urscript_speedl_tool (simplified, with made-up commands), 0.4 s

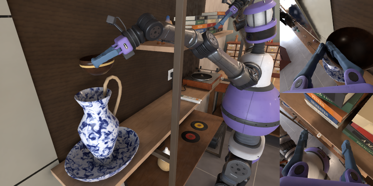R 527 48 1187, -68 73 -9, 13 24 96, 100. L -147 119 535, -85 47 -23, -26 -1 97, 3. Camera 1573, -2 40 91, 100 4 0

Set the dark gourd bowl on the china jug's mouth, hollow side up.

right: speedl(in_tool([0.000, 0.000, 0.000, 0.00, 0.00, 0.00]), a=5)
right: rq_move(0)
left: speedl(in_tool([-0.086, -0.084, 0.113, 0.15, 0.07, -0.02]), a=5)
left: rq_move(255)
